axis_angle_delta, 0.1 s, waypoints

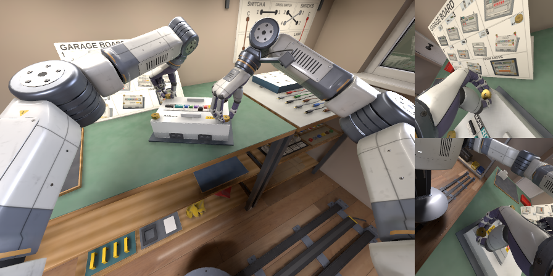R 510 -77 96, 0 0 -100, -42 91 0, 20, tips 15 29 125, 24 64 125, 7 64 125, -10 43 56, -22 41 51. L 686 138 97, 0 0 -100, -41 -91 0, 20, tips 15 -28 124, 24 -63 126, 6 -63 126, -10 -43 56, -22 -42 51. Base. Head -2 41. Camera 134 -4 336, 75 -3 -66, -4 -100 0

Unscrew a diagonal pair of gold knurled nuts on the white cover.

right position: 0.0 0.0 0.0; rotation: 0.00 -0.01 -1.00 44.5; gripper: 2.6; thumb: 0.0 -0.2 0.0; index: 0.0 0.4 0.0; middle: 0.0 0.4 0.0; ring: 0.0 0.0 0.0; little: 0.0 0.0 0.0
left position: -0.1 0.0 -0.1; rotation: -0.01 0.00 -1.00 44.3; gripper: 2.6; thumb: 0.0 0.2 0.0; index: 0.0 -0.4 0.0; middle: 0.0 -0.4 0.0; ring: 0.0 0.1 0.0; little: 0.1 0.1 0.0
base: 0.0 0.0 0.0
head: 0.7 0.0
